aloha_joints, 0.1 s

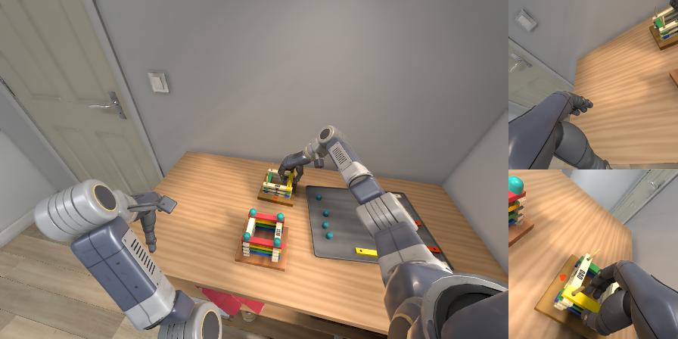R joints 33 70 -48 33 79 -80 -70, 650 -307 85, 0 0 -100, 52 85 0, 23, tips 15 28 124, 24 66 126, 6 66 125, -10 41 65, -21 39 59. L joints -39 45 36 120 -25 -116 -23, 456 143 203, 0 0 -100, -99 12 0, 96, tips 15 12 123, 21 -106 124, 4 -106 125, -13 -107 122, -28 -104 102. Torso joints 535. Base. Camera 117 -22 626, 75 -19 -64, -24 -97 0
[-0.687, 0.783, 0.632, 2.089, -0.439, -2.017, -0.405, 1.00, 0.015, 0.012, 0.123, 0.021, -0.106, 0.124, 0.004, -0.106, 0.125, -0.013, -0.107, 0.122, -0.028, -0.104, 0.102, 0.583, 1.226, -0.832, 0.580, 1.375, -1.395, -1.223, 0.24, 0.015, 0.028, 0.124, 0.024, 0.066, 0.126, 0.006, 0.066, 0.125, -0.010, 0.041, 0.065, -0.021, 0.039, 0.059, 0.535, 0.000, 0.000, 0.000]

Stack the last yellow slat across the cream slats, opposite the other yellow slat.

[-0.687, 0.783, 0.632, 2.090, -0.439, -2.017, -0.405, 1.00, 0.015, 0.012, 0.123, 0.021, -0.106, 0.124, 0.004, -0.106, 0.125, -0.013, -0.107, 0.122, -0.028, -0.104, 0.102, 0.593, 1.247, -0.823, 0.605, 1.373, -1.425, -1.195, 0.24, 0.015, 0.027, 0.124, 0.024, 0.066, 0.126, 0.006, 0.066, 0.125, -0.010, 0.040, 0.066, -0.021, 0.039, 0.060, 0.535, 0.000, 0.000, 0.000]
